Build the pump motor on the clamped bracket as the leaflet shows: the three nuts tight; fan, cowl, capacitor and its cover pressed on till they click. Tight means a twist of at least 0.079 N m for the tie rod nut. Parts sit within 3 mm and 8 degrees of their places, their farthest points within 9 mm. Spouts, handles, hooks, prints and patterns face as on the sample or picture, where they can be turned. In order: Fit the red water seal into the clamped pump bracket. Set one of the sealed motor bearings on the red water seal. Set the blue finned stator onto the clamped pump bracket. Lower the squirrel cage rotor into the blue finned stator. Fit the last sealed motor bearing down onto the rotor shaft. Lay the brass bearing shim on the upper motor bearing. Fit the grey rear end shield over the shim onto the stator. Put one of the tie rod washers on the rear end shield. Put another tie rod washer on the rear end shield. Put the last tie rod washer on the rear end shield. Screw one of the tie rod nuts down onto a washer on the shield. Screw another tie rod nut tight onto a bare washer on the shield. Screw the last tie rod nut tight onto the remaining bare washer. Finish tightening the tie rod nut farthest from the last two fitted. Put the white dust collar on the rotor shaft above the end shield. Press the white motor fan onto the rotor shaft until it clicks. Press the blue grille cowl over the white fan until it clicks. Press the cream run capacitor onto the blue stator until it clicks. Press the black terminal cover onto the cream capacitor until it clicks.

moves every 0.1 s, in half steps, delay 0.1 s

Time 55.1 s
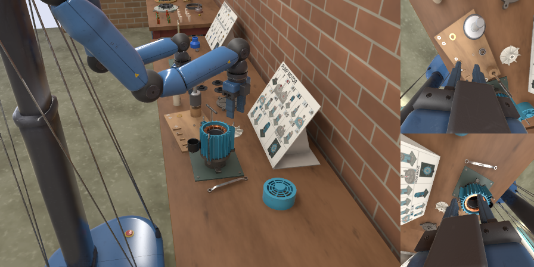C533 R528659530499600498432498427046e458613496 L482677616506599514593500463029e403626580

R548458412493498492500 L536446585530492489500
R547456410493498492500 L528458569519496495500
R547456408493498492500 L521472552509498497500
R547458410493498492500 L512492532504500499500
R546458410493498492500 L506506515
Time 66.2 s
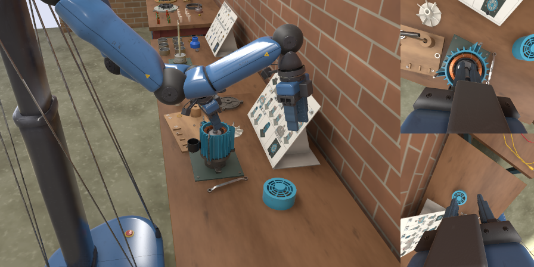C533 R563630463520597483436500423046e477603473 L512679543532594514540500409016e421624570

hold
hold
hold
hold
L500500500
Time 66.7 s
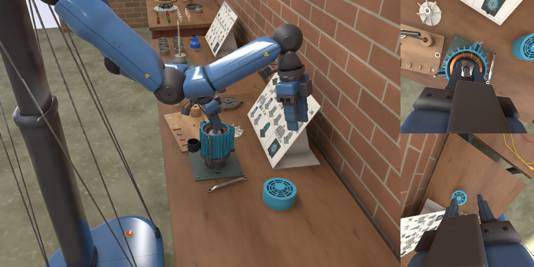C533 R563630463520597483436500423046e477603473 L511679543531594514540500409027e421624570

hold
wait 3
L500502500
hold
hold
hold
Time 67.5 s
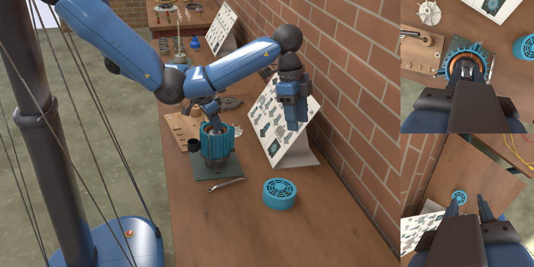C533 R563630463520597483436500423046e477603473 L512680543531594514540500409027e421624570

L495482498
L488464496
L483448494
L480442492
L480448497
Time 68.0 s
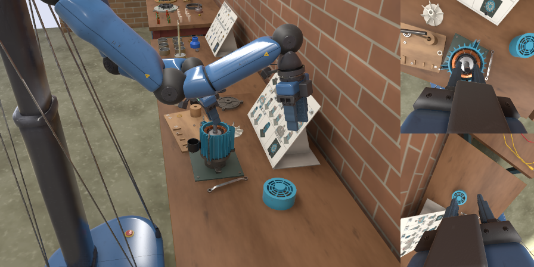C533 R563630463520597483436500423046e477603473 L509671542532594513540499409027e420624571

L481460507500500500517
L486476531501498502500
L489492555500494504500
L491506580498486507500
L499514594496480508500
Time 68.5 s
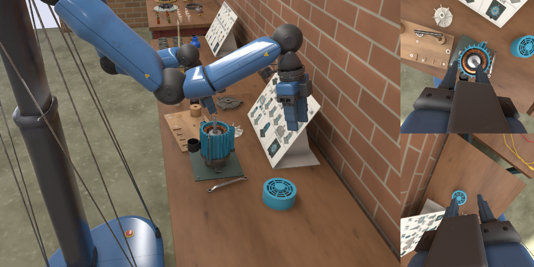C533 R563630463520597483436500423046e477603473 L505663550529595514544500410044e417625573

L507518600495478508500
L514518600493476511500
L521520597493476511500
L522524594495478508500
L518530594495478508500
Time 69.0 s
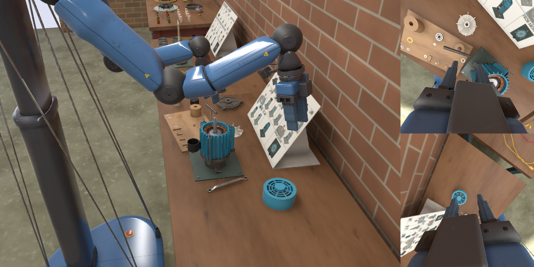C533 R563630463520597483436500423046e477603473 L508669578517598513562500422044e419625578

L509538593495476508500
L494548586492476507500
L480558578492478507500
L469568567492478507500
L463576554492478507500
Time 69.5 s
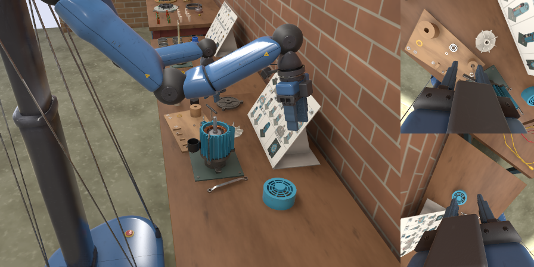C533 R563630464520597483436500423046e477603473 L507683602506599508578500437044e424623583

L464584541491478505500
L469586531493478505500
L477582519495482504500
L485574512494488502500
L494556507
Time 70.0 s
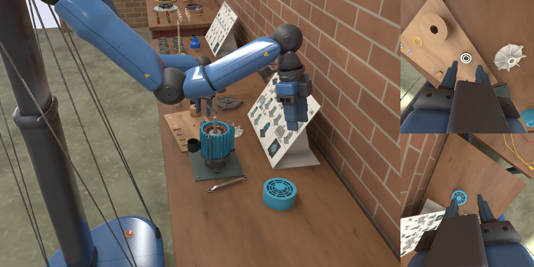C533 R563630464520597483436500423046e477603473 L499706611500600501588500453044e425623587

L498538501500498500500
L499518498
hold
hold
hold
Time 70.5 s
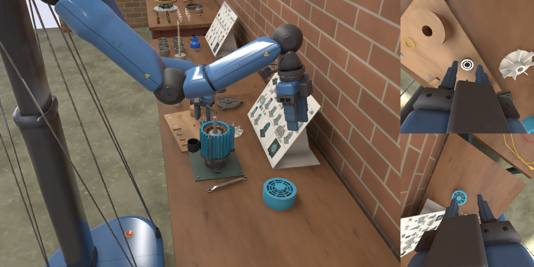C533 R563630463520597483436500423046e477603473 L498713611500600500589500455044e429622589

hold
L500514500
L499526498
L499526498
L500520500
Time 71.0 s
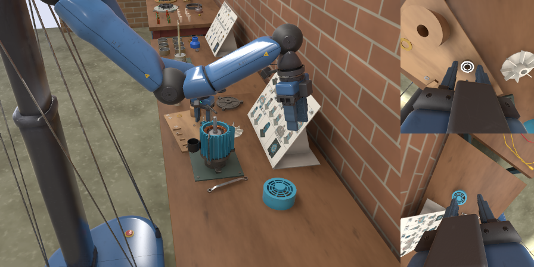C533 R563630464520597483436500423046e477603473 L498717611500600500589500455044e430621589

L500510500
hold
hold
L500500500500500500477
L500500500
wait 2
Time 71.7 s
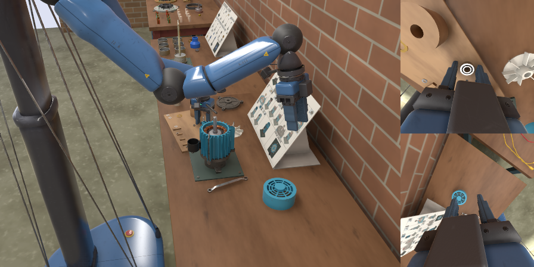C533 R563630463520597483436500423046e477603473 L498719611500600500589500455044e432620590

hold
hold
hold
hold
L500482500
L503460497
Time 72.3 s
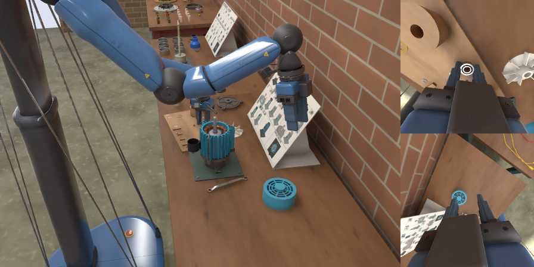C533 R563630464520597483436500423046e477603473 L498719611500600500589500455031e432620590

L517442489
L533430479
L544424469498510501500
L551424460498520501500
L555428452500530500500
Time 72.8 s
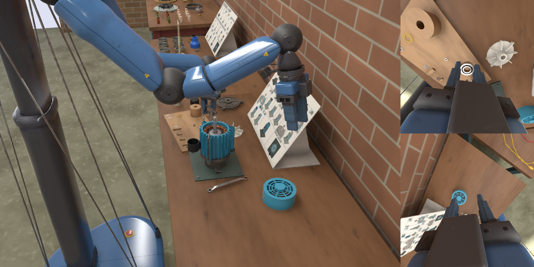C533 R563630463520597483436500423046e477603473 L506701605500600500587500450031e430621587

L553428446500540500500
L538430437500544500500
L525432429500542500500
L509438422500542500500
L494444415500542500500
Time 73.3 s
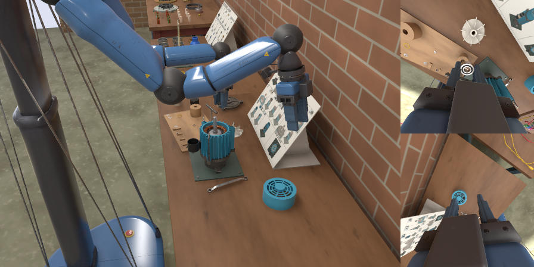C533 R563630464520597483436499423046e477603473 L517681588500600501562500421031e437619583

L480452411500536500500
L475456411498528501500
L475456411498516501500
L479456410
L484460410
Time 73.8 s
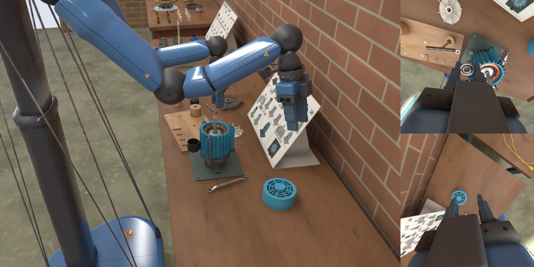C533 R563630463520597483436500423046e477603473 L512668563501600501539500408031e433620576

L487462413
L492470428
L496478444
L497494465
L500506483
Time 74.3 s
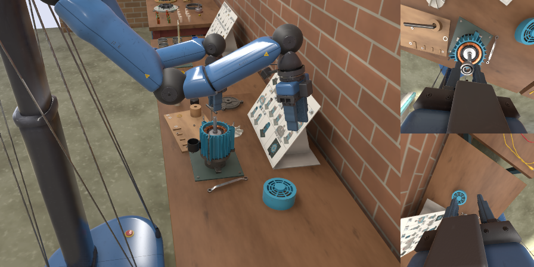C533 R563630463520597483436500423046e477603473 L509660543501600500540500408031e435619569

hold
hold
hold
hold
L498508501
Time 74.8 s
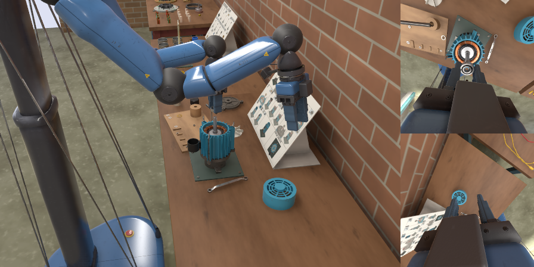C533 R563630464520597483436500423046e477603473 L509661542501600500540500408031e436619568

L498518501501500502500
L500526500
L500528500
L498526501
L500520500
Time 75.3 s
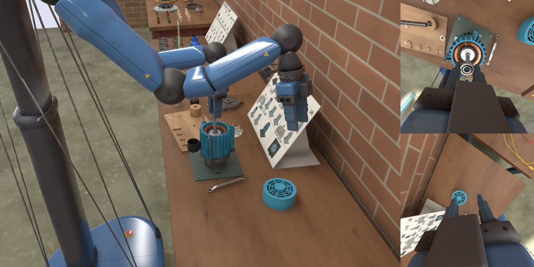C533 R563630463520597483436500423046e477603473 L509667542500600500540501408031e435619568

L500522500
L500528500
L498532501
L498534501
L500534500
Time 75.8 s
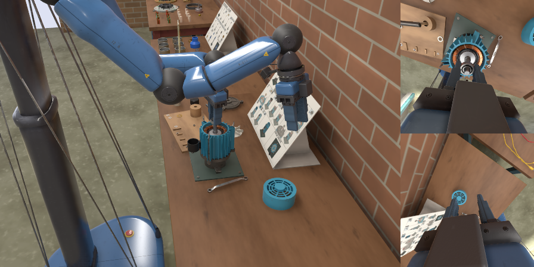C533 R563630463520597483436500423046e477603473 L509674542500600500540500408031e434619568

L500532500
L500528500
L498526501
L497534503
L495542504
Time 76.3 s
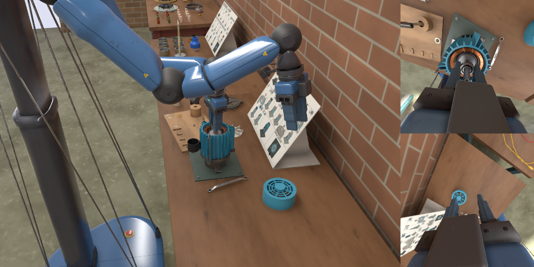C533 R562629463520597483436500423046e477603473 L510679542501600500540500408031e435619568

L493548505
L493550505
L493542505
hold
hold
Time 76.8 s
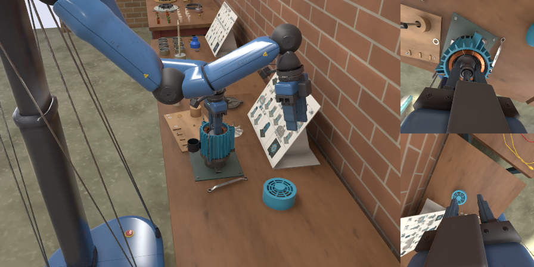C533 R562630463520597483436500423046e477603473 L510683542501600500540500408031e434619568

L495522504
L494516502
L496510501
L498504501501500502510
L498502501501500502509
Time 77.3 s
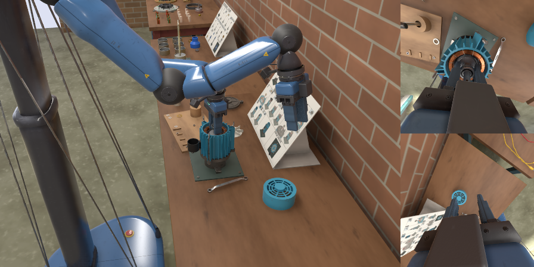C533 R563630463520597483436500423046e477603473 L510683542501600500540500408031e434620568

L498500501
hold
hold
hold
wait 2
L500486500
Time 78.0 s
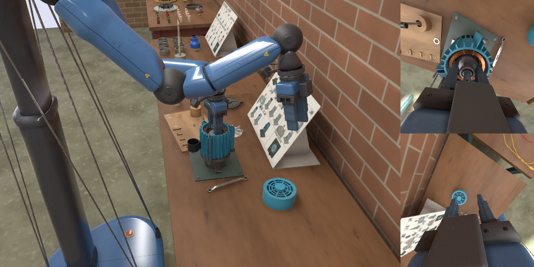C533 R563630463520597483436500423046e477603473 L510683542500600501540501408040e434619568

L500472500
L498468501
L498472501
L498482501
hold
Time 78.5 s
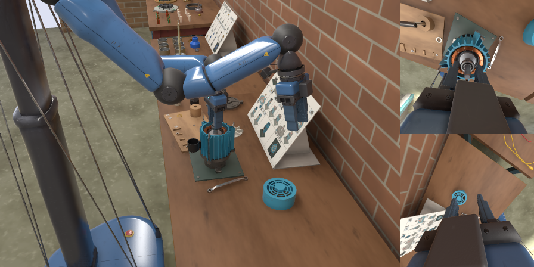C533 R563630463520597483436500423046e477603473 L509676542500600500540500408040e434620568

hold
L500500500500500500477
L500500500
hold
hold
hold
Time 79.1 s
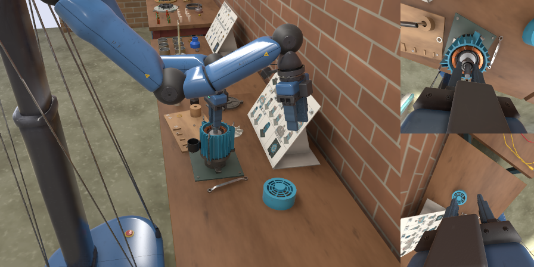C533 R563630463520597483436500423046e477603473 L509676542500600500540500408019e434620568

hold
hold
L500508500
L500514500
L498516501
L498520501
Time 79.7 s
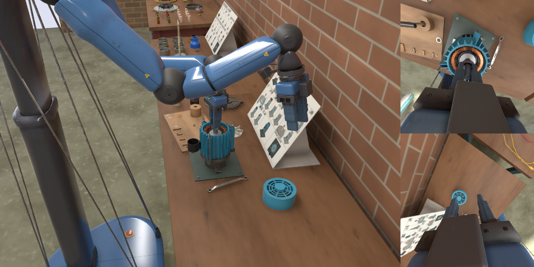C533 R563630463520597483436500423046e477603473 L510677542500600500540500408017e434619568

L496530501
L494540502
L493550503
L493556503
L493548503
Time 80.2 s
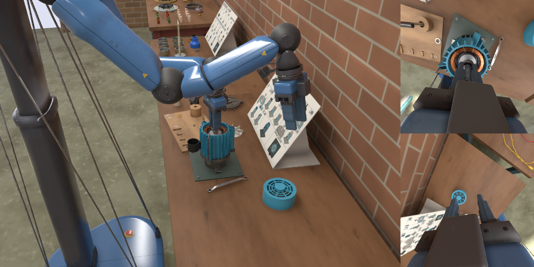C533 R562629464520597483436500423046e477603473 L509680542502600500540500408017e434619568

hold
hold
L496520501
L498500501
L500468500
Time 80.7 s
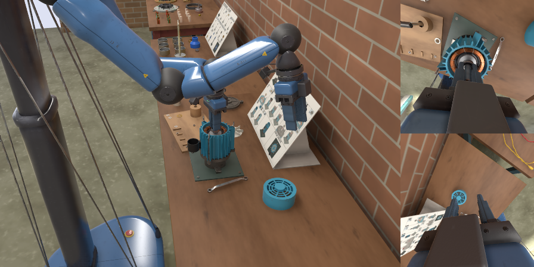C533 R562629463520597483436500423046e477603473 L509680542501600500540500408017e434620568

L500436500
L496432501
L492444507500500500517
L488466524
L482488543500498500500
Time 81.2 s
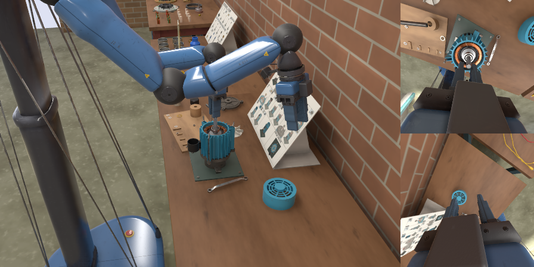C533 R563629463520597483436500423046e478603473 L509666543500600500540500408017e434620569

L473508565501492502500
L467520583501486502500
L463530589500480500500
L461538589500474500500
L460544587502470499500
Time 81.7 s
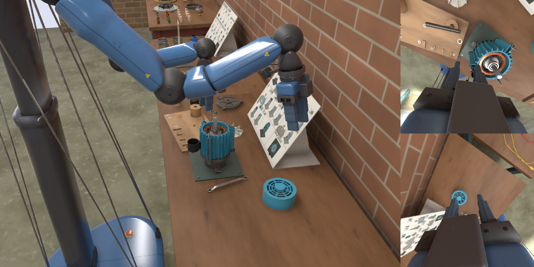C533 R563630464520597483436500423046e477603473 L500670564500600500551500414034e424623576

L461546585502470499500
L463548584500472500500
L464548586500472500500
L462548587502470499500
L462546587502470499500
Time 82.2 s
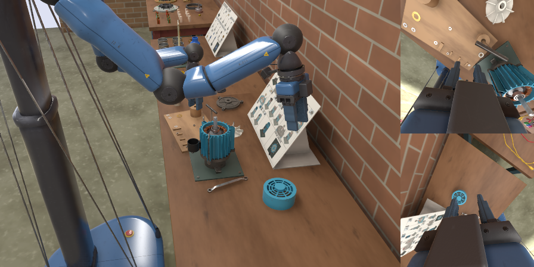C533 R563630463520597483436500423046e477603473 L490683588500600500573500432034e411626581

L462544587502470499500
L460544587500470500500
L462544587500472500500
L464546586502472499500
L464550586503470501500
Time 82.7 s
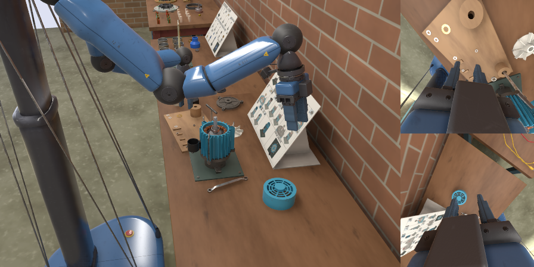C533 R563630463520597483436500423046e477603473 L478696612500600499590500456034e406626582

L465552584503472501500
L472550573502474499500
L477548558502478499500
L485542535502486499500
L495534515
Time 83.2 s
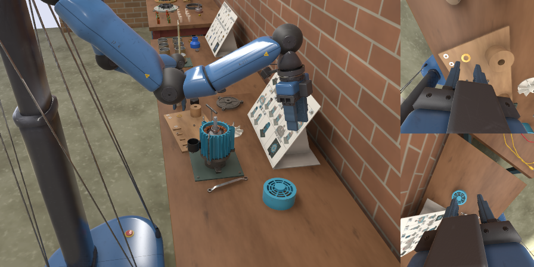C533 R563630464520597483436500423046e477603473 L470710632500600500598500479034e409626586

L500518504500498500500
L501504502
hold
hold
L499514498
L499528496503502501500
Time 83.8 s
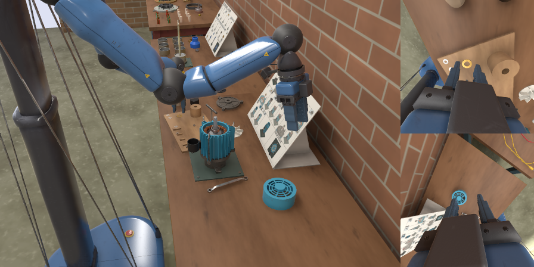C533 R563630463520597483436500423046e477603473 L470714633500600500598500480034e411626587

L499528498
L500520500500500500500
L500510500
hold
L500502500500500500489
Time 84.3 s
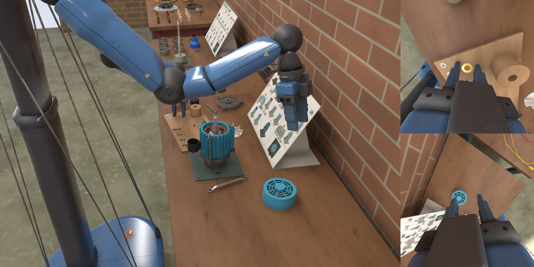C533 R563630463520597483436500423046e477603473 L470720632500600500598500480034e413625589

hold
hold
hold
hold
hold
hold
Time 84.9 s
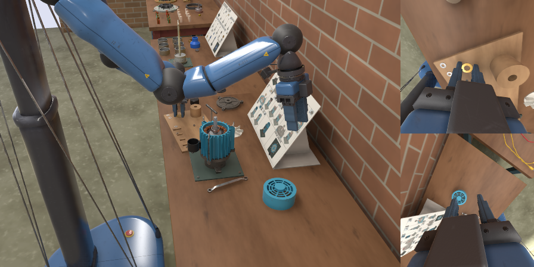C533 R563630463520597483436500423046e477603473 L470720632500600500598500480025e413625589

L500502500500500500497
hold
hold
L500484500
L500464496
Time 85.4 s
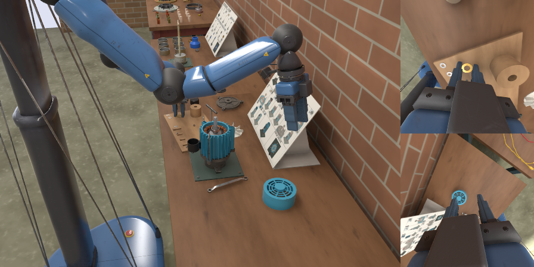C533 R563630463520597483436500423046e477603473 L470719632500600500598500480025e413625589

L509446479
L518436457500502500500
L526434437500514500500
L531438422500526500500
L537444416500532500500
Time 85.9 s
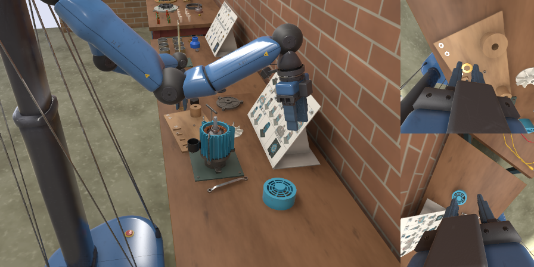C533 R563630463520597483436500423046e477603473 L474703621500600501596500473025e407626583

L540448413498532501500
L540450413498534501500
L540450413500534500500
L539450411500534500500
L539450409498534501500
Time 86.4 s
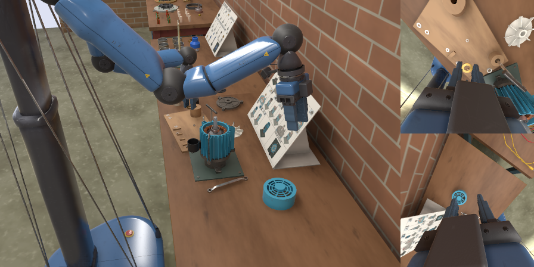C533 R563630464520597483436499423046e477603473 L485689598500600502583501444025e406626581

L539450411498534501500
L539450411498534501500
L539450411498534501500
L540452413500532500500
L539454411500532500500
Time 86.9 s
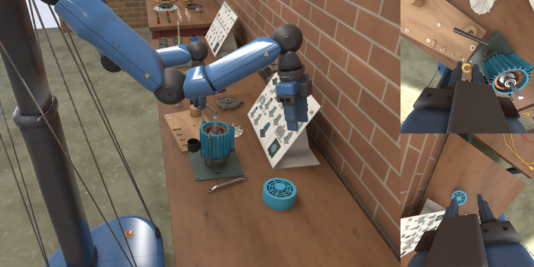C533 R563630464520597483436500423046e477603473 L496675573500600501561501421025e416625579

L539454411498532501500
L539456411498526501500
L537460416498518501500
L531468429500510500500
L524478444
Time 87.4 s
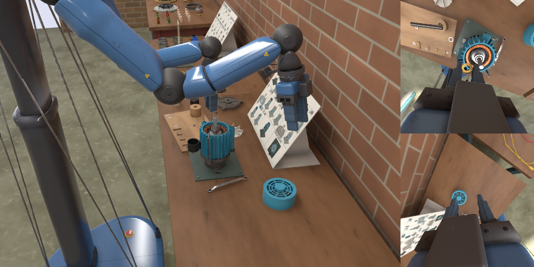C533 R563630463520597483436500423046e477603473 L507663549500600501540501409025e431621572

L515492465
L507504485
L502504495
L500500500497500499500
hold
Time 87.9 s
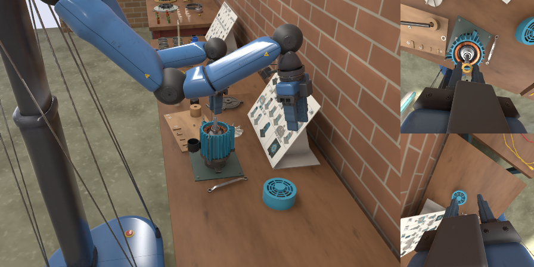C533 R563630463520597483436500423046e477603473 L510662542500600501540501408025e436619568

hold
L500508500
L498518501
L498524501
L500526500
